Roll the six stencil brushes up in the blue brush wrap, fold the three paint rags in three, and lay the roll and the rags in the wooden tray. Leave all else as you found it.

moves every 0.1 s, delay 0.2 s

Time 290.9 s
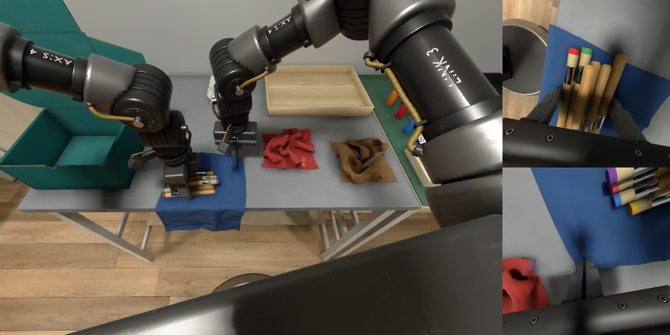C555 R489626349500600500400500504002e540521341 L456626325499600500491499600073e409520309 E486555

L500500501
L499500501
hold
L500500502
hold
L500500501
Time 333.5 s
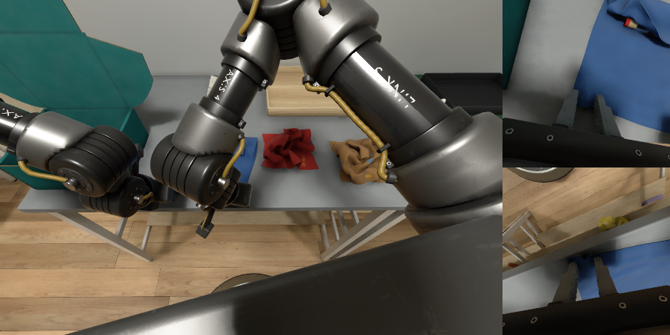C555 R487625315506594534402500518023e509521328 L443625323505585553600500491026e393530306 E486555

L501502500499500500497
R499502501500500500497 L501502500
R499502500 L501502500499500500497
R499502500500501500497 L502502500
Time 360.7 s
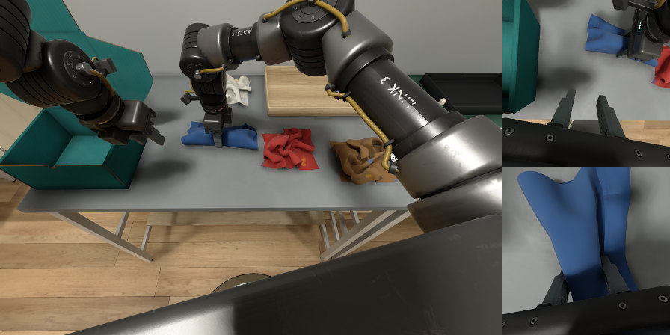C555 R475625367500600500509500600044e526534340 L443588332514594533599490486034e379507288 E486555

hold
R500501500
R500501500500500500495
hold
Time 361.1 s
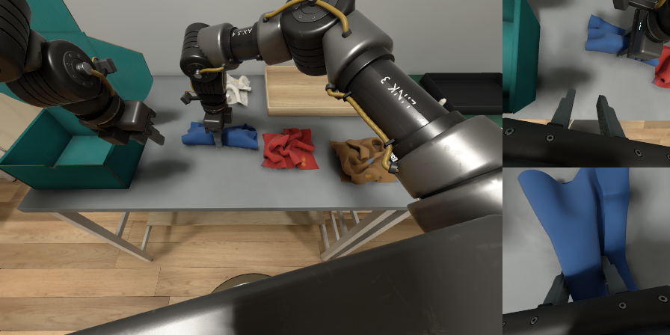C555 R475625367500600500509500600042e526534340 L443588332514594533599490486034e379507288 E486555

R500499500
R500497500
R500492500
R501489500500500500495
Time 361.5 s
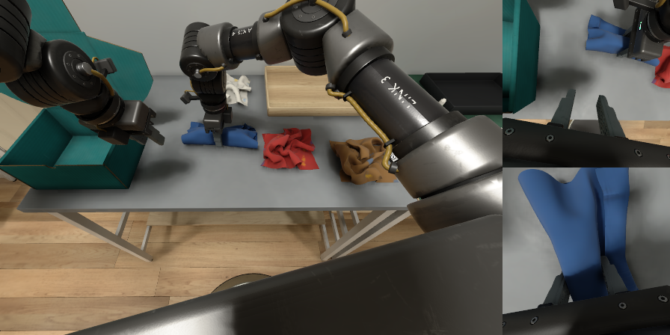C555 R475625367500600500509500600038e526533340 L443588332514594533599490486034e379507288 E486555

R501484500
R500481500501500500495
R499479501502499500500
R499479501502499500495
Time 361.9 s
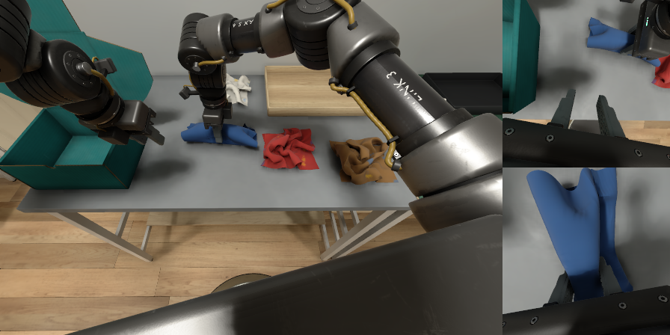C555 R475619367500600501509499600028e527530339 L443588332514594533599490486034e379507288 E486555

R500479502502499500500
R500480501502499500495e501483496
R500482501503498500500
R500485501503498500495
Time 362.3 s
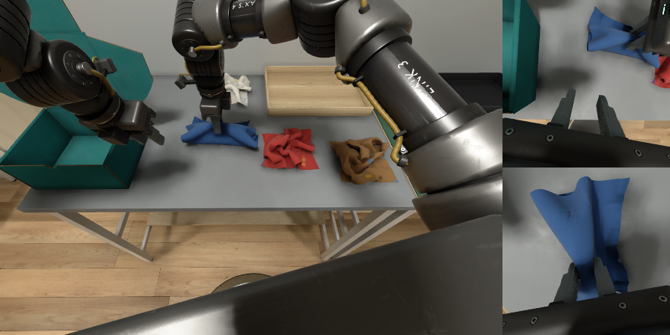C555 R475611368500600504507496600018e528524338 L443588332514594533599490486034e379507288 E486555

R500488502
R500493501501500500496
hold
R500500500500500500497
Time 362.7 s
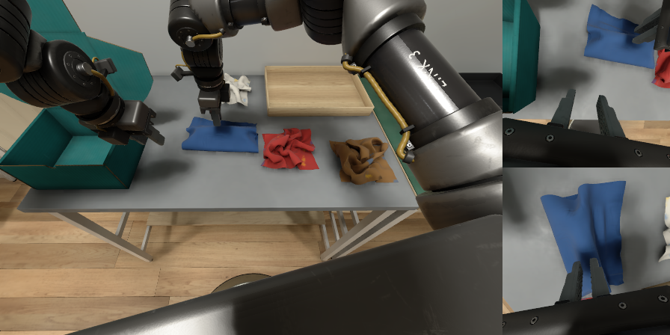C555 R475606368500600506505494600009e528520337 L443588332514594533599490486034e379507288 E486555

hold
R500500500500500500497
R501500500500499500532
R502499501500497500500 L501501503
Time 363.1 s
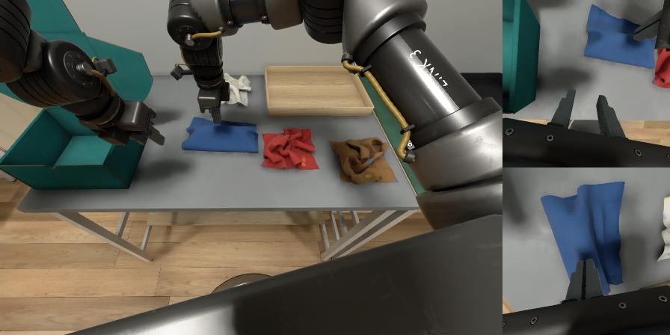C555 R475606368500600507506493600000e528520337 L443588332514594533599490486034e379507288 E486555

R505499502501493500500 L502502505501500501500
R508499504501490500500 L504503508
R510499505501487500500 L505503510502500502500
R511498505502484501500 L506504513502501502500
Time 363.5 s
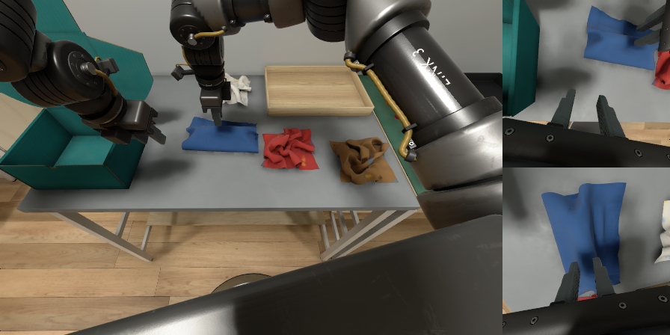C555 R476606369500600507497493600034e530519338 L444589334513593533599491486034e381508289 E486555

R512498505502482501500 L506504514502501502500
R513497506502482500500 L506505514502500502500
R513497506502482500500 L506505514502500502500
R513498506503482500500 L506505515502500502500
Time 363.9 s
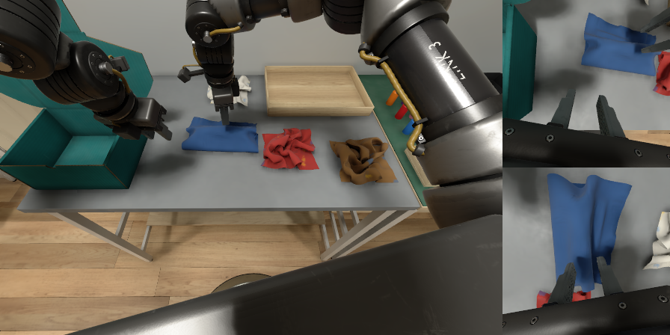C555 R481605371497600509474490596034e536517339 L446591339511593536599494485034e385509293 E486555

R513498506503482500500 L506504515502501502500
R513498506503481499500 L506504515502500502500
R513497506503481499500 L506505515502500502500
R512499506503482499500e511491499 L506506516502500502500
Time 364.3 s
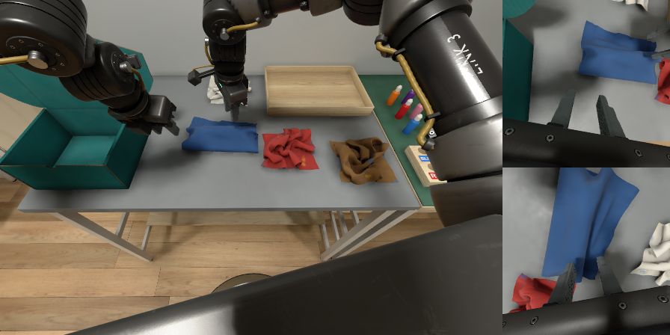C555 R486604374494599512450486586034e543514339 L449592346508592538599498485034e390510297 E486555

R511500507503482499500 L506506518503501502500
R509502507503482498500 L507507522
R508503507503482497500 L507509526502501501500
R508505508504483496500 L507510528502501501500
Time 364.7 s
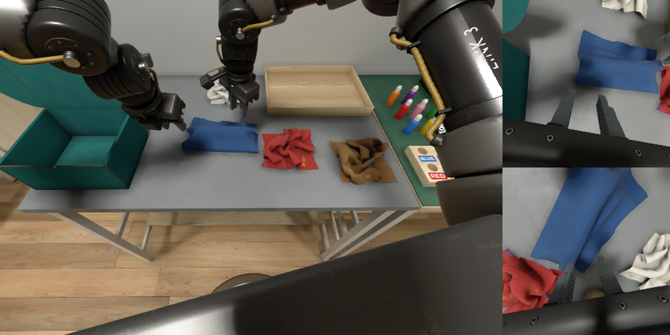C555 R491604376493599515430484570034e547512339 L451595353506591541599500484034e395513301 E486555

R507505508504482496500e502503501 L508510529502501501500
R507505508504482495500e503507503 L508510528502501501500
R507505508503482495500 L508510528502501501500
R507505508504483495500e503506503 L508510529503501501500
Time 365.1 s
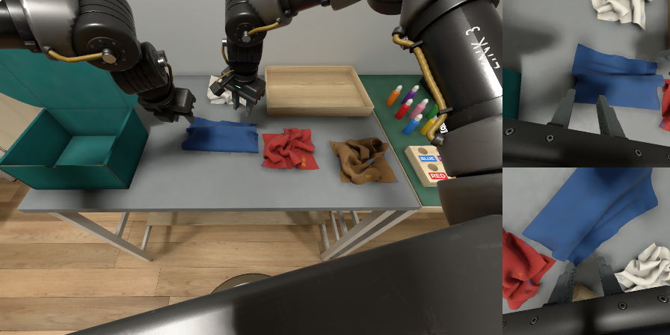C555 R494606380494598518414486549034e548512340 L454599364505590542598502483034e401517306 E486555

R507506508504483496500e504506503 L507511528
R506508507503484495500e502505502 L505513528502501500500
R505510506502486495500e497506502 L503517527
R503513505502488495500e495510503 L501520525501502499500
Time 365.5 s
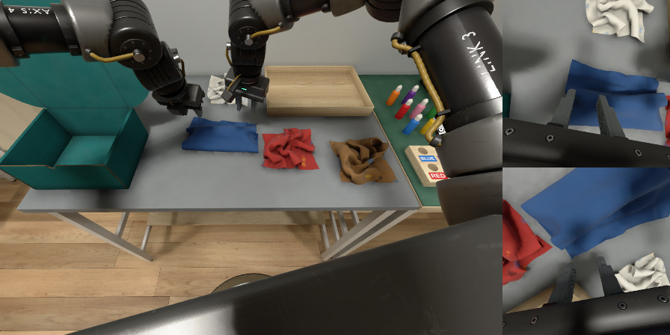C555 R496608383496597522404490527034e548515341 L457604376505590544598503481034e408523310 E486555

R501515505502490495500e495515504 L499522522500502498500
R500514504501492495500e493514503 L498520519500502498500
R500512503501494496500 L499516516500502498500
R501508502501495497500 L499513512
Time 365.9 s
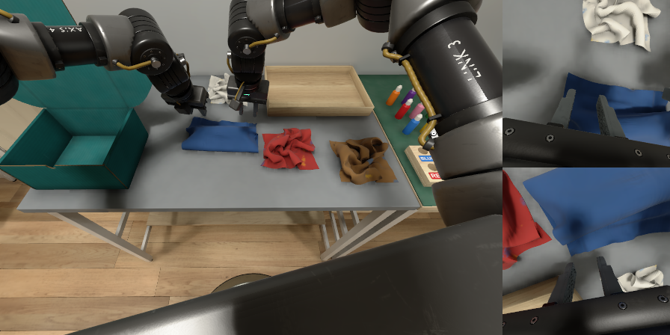C555 R497614385500597523401497512034e546519342 L457612385508589544598502479034e411530312 E486555

R501506501500497498500 L499509508501501499500
R500503501500498499500 L500505504
L499501502
hold
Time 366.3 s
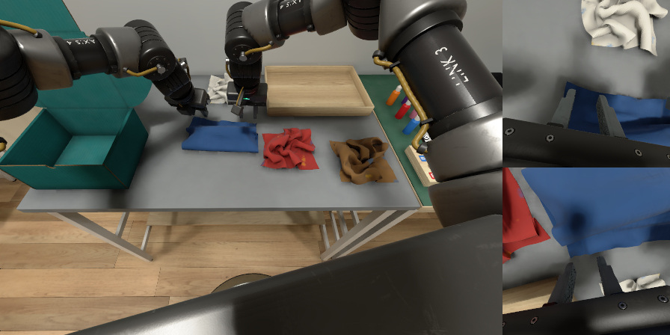C555 R497617386502597524400500507034e544521342 L457616389510589544597500477034e413534313 E486555

hold
L500500500
R500504500 L500504503500502500500
R500508501 L500509505500503500500
R500511501 L500512507500504500500
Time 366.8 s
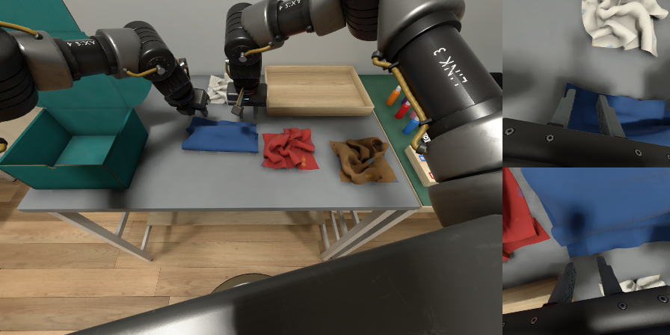C555 R497617386501597524400500507034e544521342 L457616389510589545597500477034e413534314 E486555

R501512501500499500500 L500512507499504500500
R501511501 L500511505499503500500
R500510501 L500509503500502500500
R500508501 L500508502
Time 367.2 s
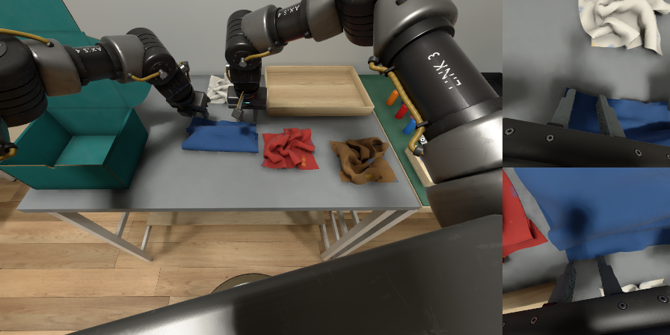C555 R498621386501597524400500506034e544525343 L457621392513589543596500472034e415538314 E486555

R500507500 L499507501
R500506500 L500506501
R500505500 L500504500
L500502500
